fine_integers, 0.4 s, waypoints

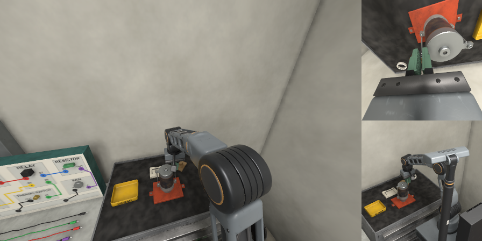R 469 60 181, -1 0 -100, 5 100 0, 7. Base. Camera 28 144 673, 86 -23 -46, -25 -97 0
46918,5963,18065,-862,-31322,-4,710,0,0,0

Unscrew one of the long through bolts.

46989,5843,18042,13063,-28497,-70,2,0,-1,-1
